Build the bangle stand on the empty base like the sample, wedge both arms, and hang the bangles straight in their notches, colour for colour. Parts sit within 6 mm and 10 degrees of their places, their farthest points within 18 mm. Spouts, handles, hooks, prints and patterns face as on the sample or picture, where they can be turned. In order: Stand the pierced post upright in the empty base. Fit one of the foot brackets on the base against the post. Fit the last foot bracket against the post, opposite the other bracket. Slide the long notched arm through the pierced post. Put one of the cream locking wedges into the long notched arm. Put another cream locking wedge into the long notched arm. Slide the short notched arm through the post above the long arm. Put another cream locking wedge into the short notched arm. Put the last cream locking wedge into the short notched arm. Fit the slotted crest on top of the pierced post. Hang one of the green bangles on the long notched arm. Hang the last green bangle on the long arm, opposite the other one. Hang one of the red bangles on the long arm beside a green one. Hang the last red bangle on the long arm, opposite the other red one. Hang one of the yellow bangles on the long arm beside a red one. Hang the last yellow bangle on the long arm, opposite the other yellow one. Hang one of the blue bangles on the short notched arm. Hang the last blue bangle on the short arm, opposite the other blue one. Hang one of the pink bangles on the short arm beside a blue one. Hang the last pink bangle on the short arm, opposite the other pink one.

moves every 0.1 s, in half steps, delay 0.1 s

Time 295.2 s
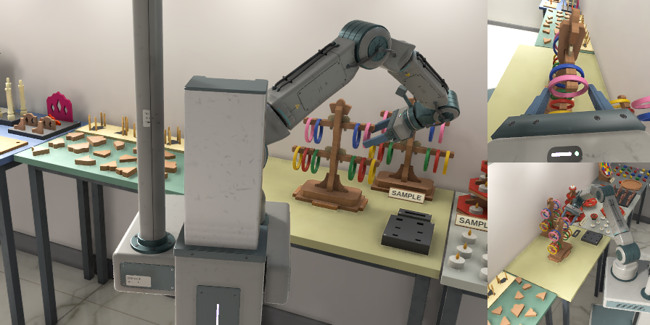C522 R594627614430555546538474589075e568552549

hold
hold
hold
R500500500500500500514
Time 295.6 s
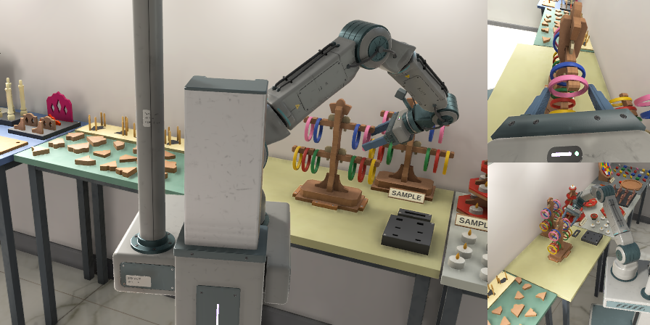C522 R594628613431556547539474588075e568551549

hold
hold
hold
R502500500
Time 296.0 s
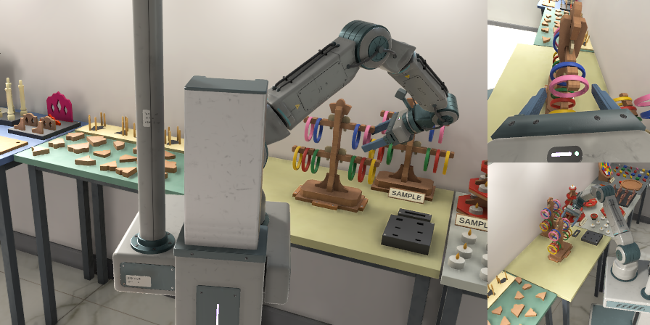C522 R594628613431556547539474588089e568552549

R519496491
R537492481
R549480461
R550470447
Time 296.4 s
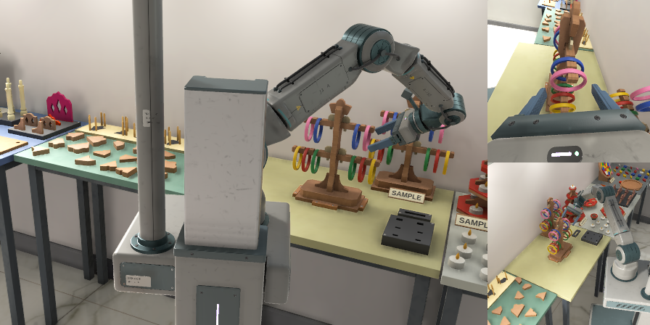C522 R599627610431556546539475589089e570553548

R538468448
R525474462
R511486481
hold
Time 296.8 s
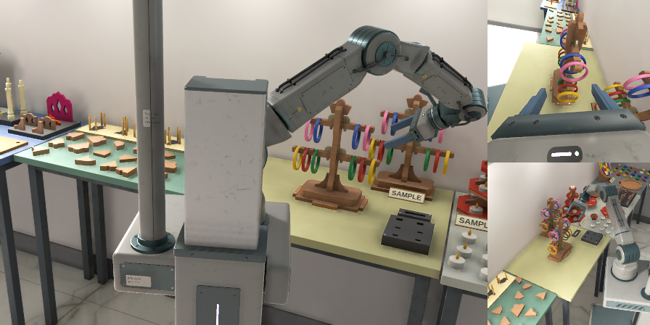C522 R607621601431556547539474588089e572554543

hold
hold
hold
hold
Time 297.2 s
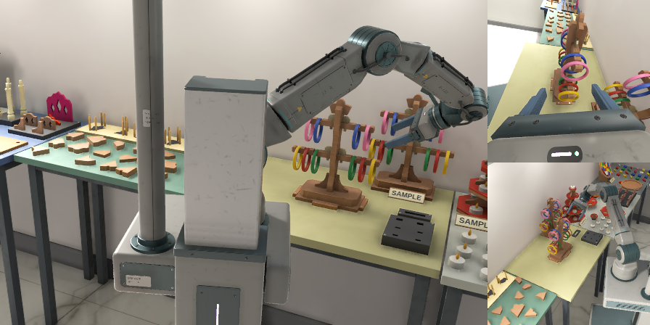C522 R607621601431556546539475588089e572554543

hold
hold
hold
hold
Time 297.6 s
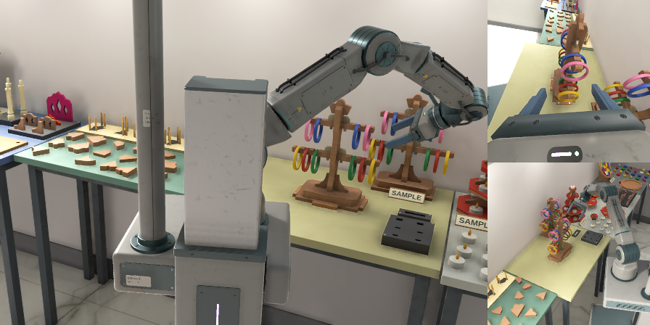C522 R607621601431556546539475588089e572554543

done
